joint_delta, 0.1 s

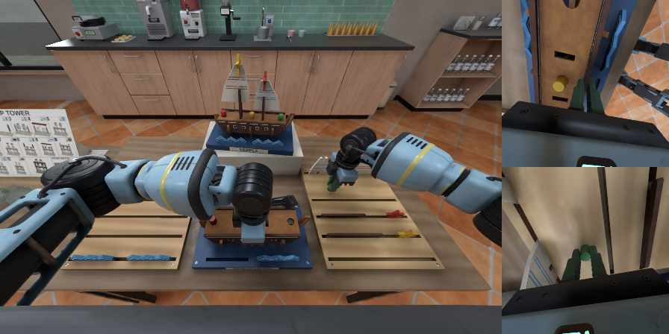R joints 92 43 -80 79 -104 83 -54, 566 -305 26, 0 1 -100, -100 0 0, 19. L joints 98 14 -89 112 76 -93 8, 360 -5 85, 0 0 -100, -100 0 0, 8. Torso joints 434. Base. Head 0 47. Camera 178 0 545, 68 0 -73, 0 -100 0

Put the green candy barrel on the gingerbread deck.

R500500500500500500500481 L500500500500500500499492 B500500500
